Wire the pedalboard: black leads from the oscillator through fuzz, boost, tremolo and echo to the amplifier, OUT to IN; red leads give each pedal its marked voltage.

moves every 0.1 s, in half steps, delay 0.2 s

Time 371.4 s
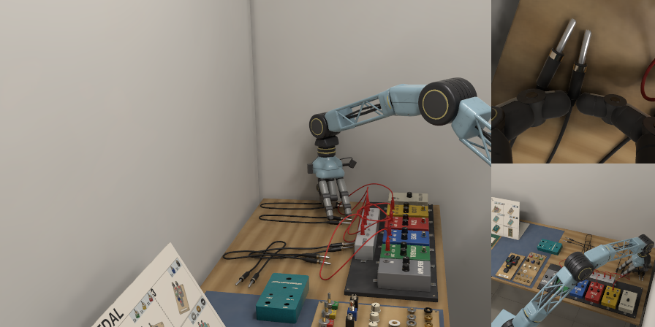C515 R560678738500600496518496402005t500485659i530617663m500513661r470618663e629577654

R502496499i500492505r500492505
R502490499i500492505r500492505
R500480500i500492505m500488493r500492505
R498468501i500492505r500492505
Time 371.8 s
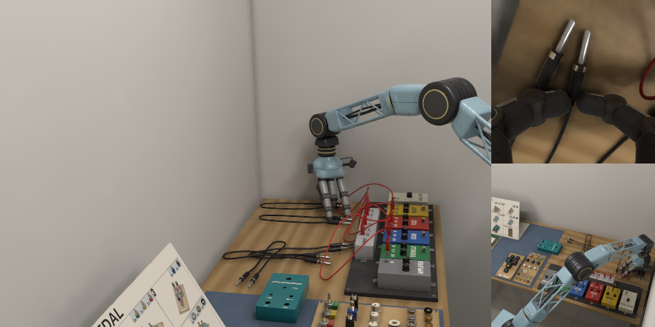C515 R560677737500600496518496402005t500485659i530608669m500513661r470608669e629577654

R500470500i500491504r500491504
R502484499
Ri500495502r500495502
hold
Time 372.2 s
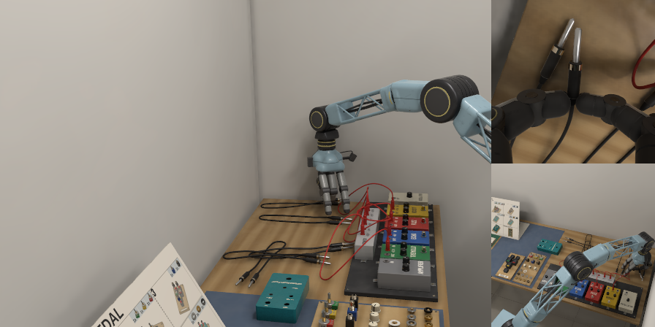C515 R560672738500600496518496402004t500485659i530598675m500513661r470598675e630576653

hold
R500514500
R500528500
R500532500
R499522498t500507496
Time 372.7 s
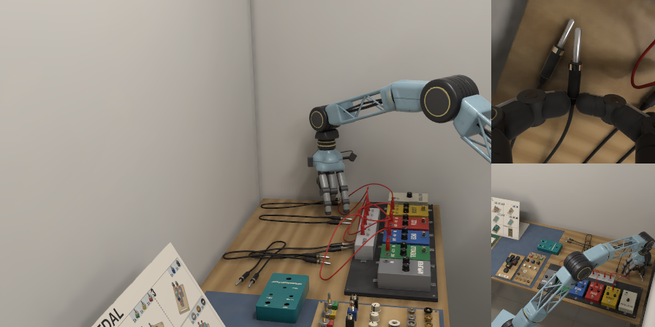C515 R560673738500600496518496402004t500485659i530595676m500513661r470595676e630576653

R499520498t500505497i500508496m500492495r500505498
Rt500500498i500520489m500498497r500513494
Rt500497499i500524486m500502499r500524485
Rt500497499i500520487m500503499r500517490
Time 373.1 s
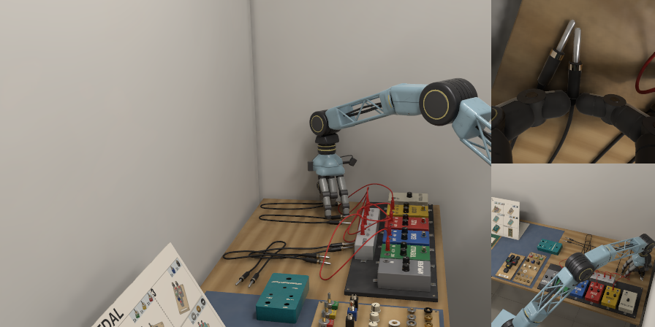C515 R560676738500600494518494402004t500485659i530596676m500513661r470597675e630578655

Rt500497500i500513490m500504500r500519485
Ri500507494m500502500r500515487
Rr500513488
Rr500503498
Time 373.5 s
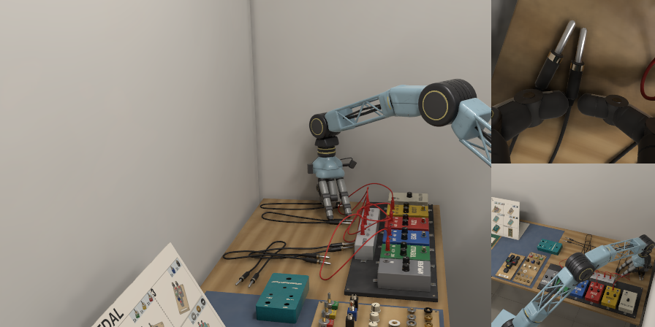C515 R560678737500600495518495402009t500483658i530621660m500515660r470619662e630578654

Rr500496503
Rr500495505
hold
R503498503r500499501
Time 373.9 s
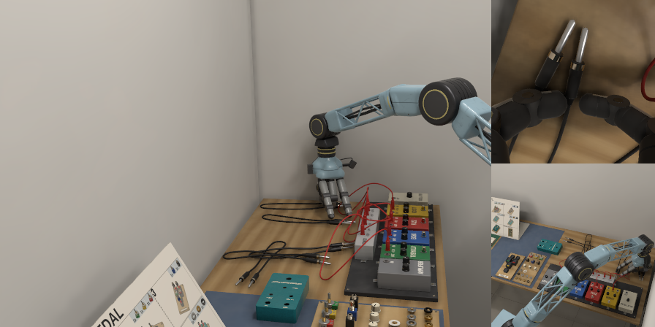C515 R560678737500600496518496402011t500482658i530624657m500516660r470627654e630577654

R506498504
hold
hold
Rt500502500m500499500
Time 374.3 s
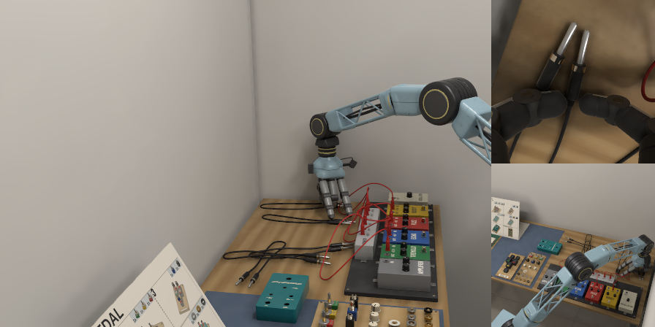C515 R561678738500600496518496402011t500482658i530624657m500516660r470624657e630577654

Rt500505500m500495500
hold
Rt500505500m500495500
Rt500500499m500498499
Rt500503498i500498501m500494497r500497503
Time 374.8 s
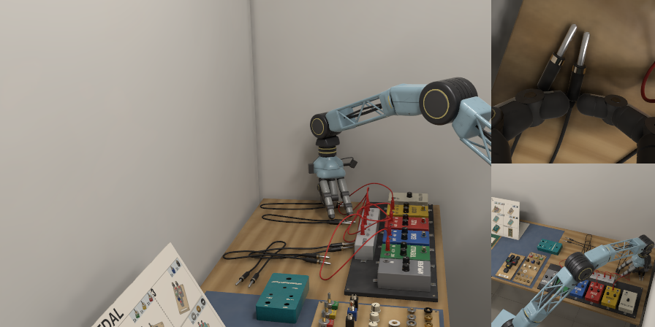C515 R561678738500600496518496402006t500484658i530624657m500513660r470625657e630577654

Rt500505497i500494505m500490495r500493506
Rt500506496i500492506m500489494r500493506
Ri500492506r500492506
Rt500507496i500492506r500492506
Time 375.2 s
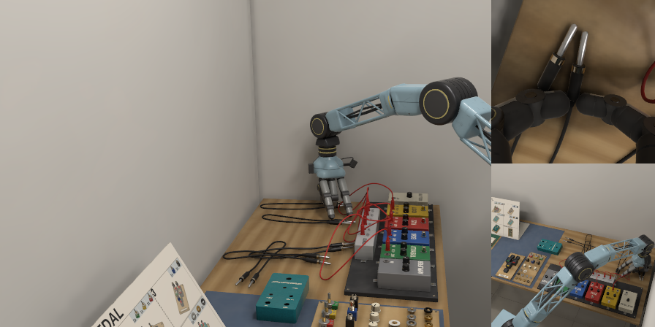C515 R561678738500600496518496402005t500485658i530622659m500513660r470622659e630577654

Ri500492505r500492506
Ri500492505r500492505
Ri500492505r500492505
R500496500i500492505r500492505
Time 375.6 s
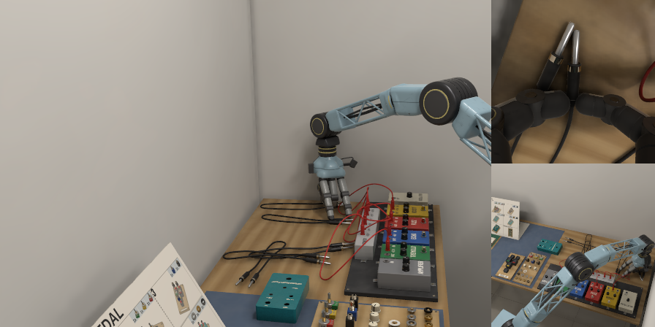C515 R561678738500600496518496402005t500485658i530612666m500512660r470616664e630577654

R501488502i500492505r500492505
R500474500i500492504r500492505
R500468500i500492504r500492505
R499476498r500492505
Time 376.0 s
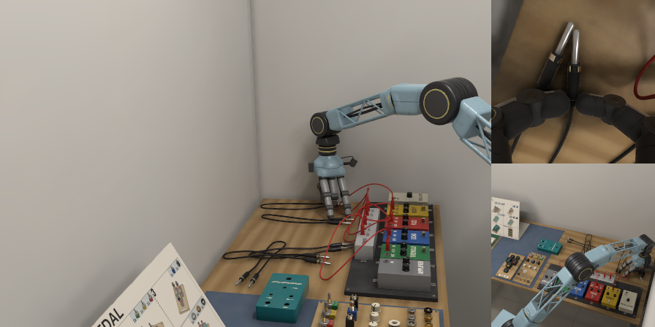C515 R561676738500600496518496402005t500485658i530603672m500512660r470610667e630577654

Rr500492504
R500500500i500498501r500491504
hold
R497496499
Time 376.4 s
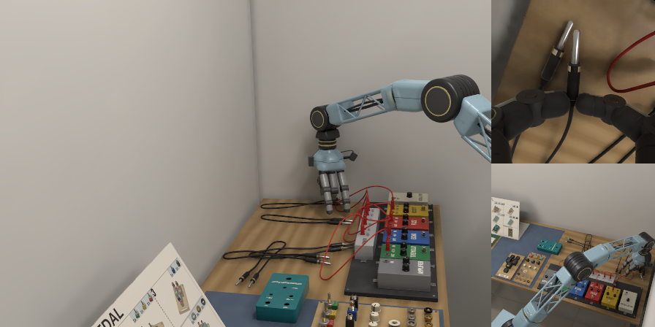C515 R561672738500600496518496402005t500485658i530596676m500512660r470601673e631575653

R481482497500506500500
R462464492500510500500
R442450481500516500500
R430442466500520500500
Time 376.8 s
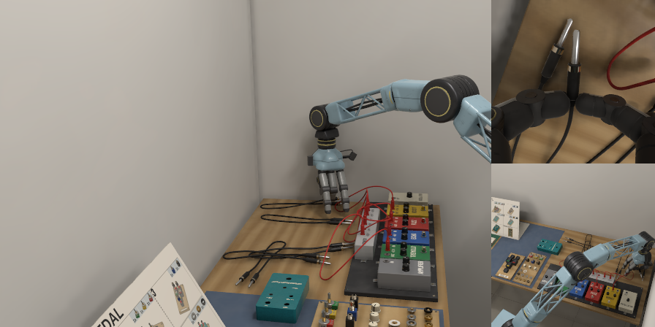C515 R559670738500600496516496401005t500485658i530595676m500512660r470595676e630576653

R431450444500522500500
R438464424500522500500
R444470413498520501500e475468445
R445472410498520501500
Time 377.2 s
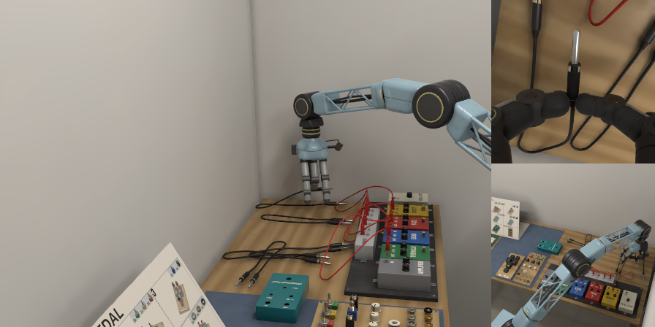C515 R545659730500600496502496400005t500485658i530595676m500512660r470595676e623578649

R449478409498518501500
R451482408498514501500
R454488404498512501500
R457494401500508500500
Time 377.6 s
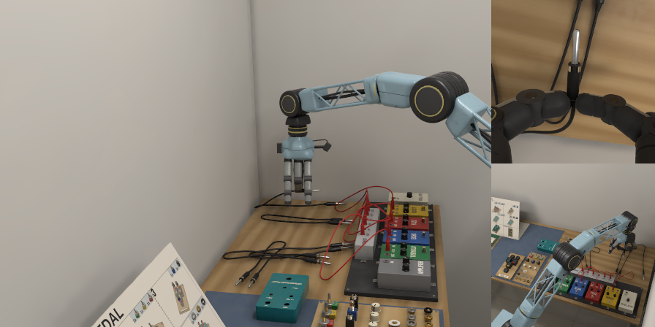C515 R534654711499600496487496401005t500485658i530595676m500512660r470595676e619570637

R462496399500506500500
R462500399
R463502401498502501500
R463502401498502501500
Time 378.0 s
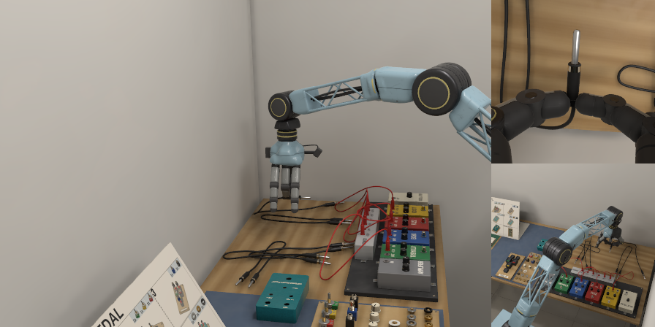C515 R524652689499600496480496402005t500485658i530595676m500512660r470595676e617563625

R464500398500504500500e487484447
R464500398e486486445
R462502399498502501500e486490452
R463500401498504501500
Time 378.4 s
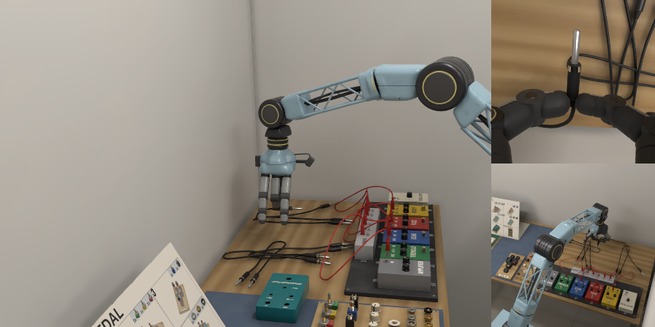C515 R516652667499600496477496403005t500485658i530595676m500512660r470595676e615559614

R465502400
R466502402500502500500
R471500421498502501500
R479500444498502501500
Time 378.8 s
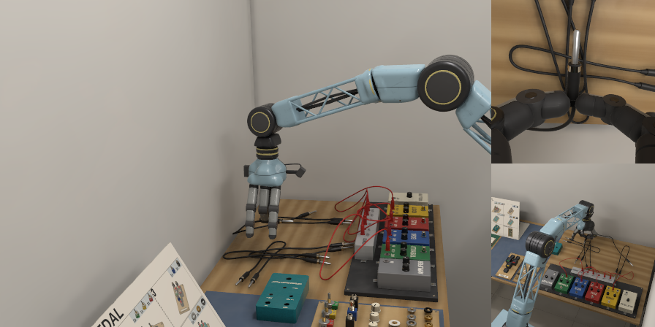C515 R508653645499600496475495403005t500485658i530595676m500512660r470595676e612557603

R490500472
hold
R500500500
hold
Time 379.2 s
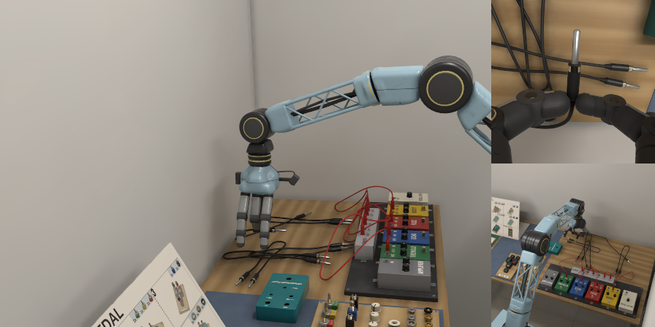C515 R504653632498600495474495404005t500485658i530595676m500512660r470595676e610557598

R502500504
R515500520502500504500
R528500542503500507500
R545498566503500512500
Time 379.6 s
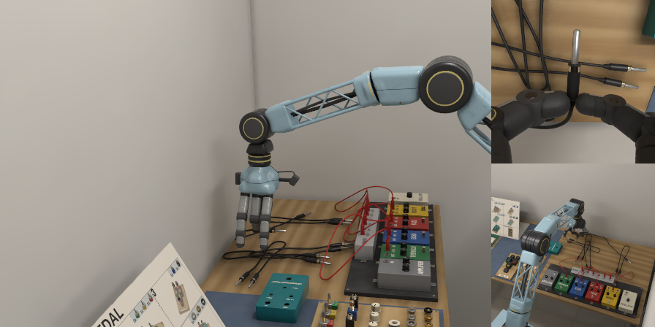C515 R504653632498600495474495404005t500485658i530595676m500512660r470595676e611557598

R554500584504502514500
R559500590504502514500
R561498589504500516500
R561500589504500516500e552470522
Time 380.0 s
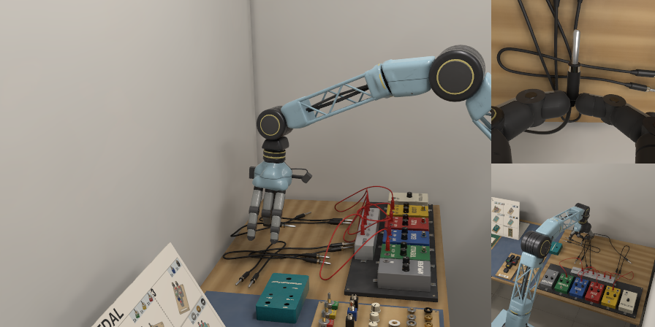C515 R512654646490600498474495404005t500485658i530595676m500512660r470595676e619550602

R561500589504502516500
R558502588504502516500
R559500590504500516500
R559500590504500516500
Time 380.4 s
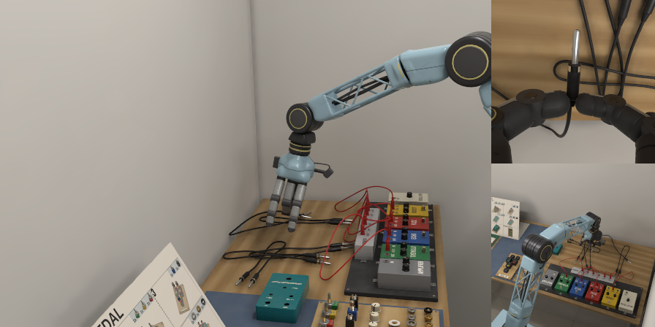C515 R525654665479598500474495404005t500485658i530595676m500512660r470595676e631544608

R561502585504502516500
R571506577504502516500
R581508564504500516500
R593514546506500515500
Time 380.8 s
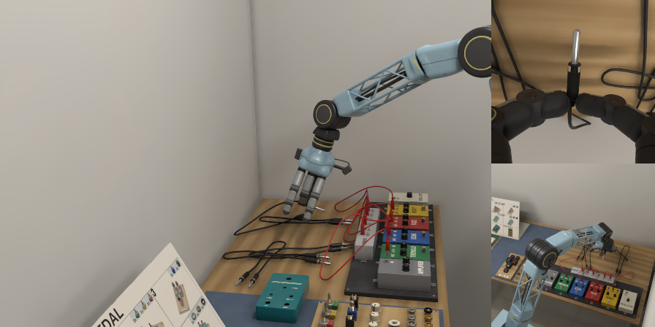C515 R537654684467594503474494404005t500485658i530595676m500512660r470595676e642541616

R597522525505502513500e559474495
R582528505502502510500e534480484
R559530497e518488486
R541520494500500500500e511492489
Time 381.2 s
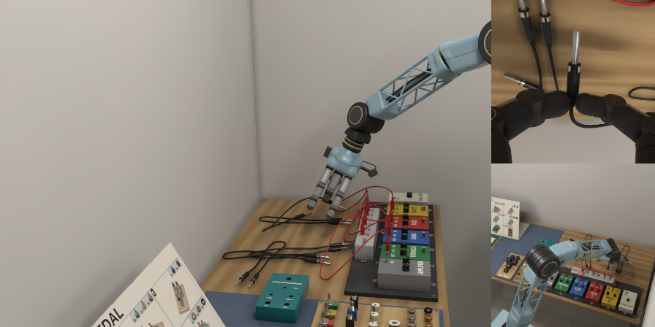C515 R556657695457590507474495404005t500485658i530595676m500512660r470595676e655536619

R528504495e507492486
R519492494
R516488496
R516486498
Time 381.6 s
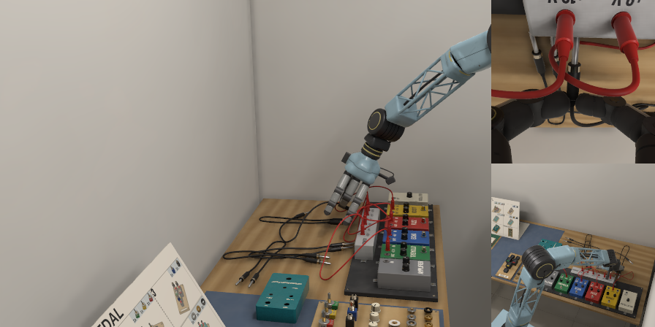C515 R566661694455589508474495404005t500485658i530595676m500512660r470595676e659534616

R516486498499500498500
R516488496497500488500
R516490496493498477500
R507492497491498467500
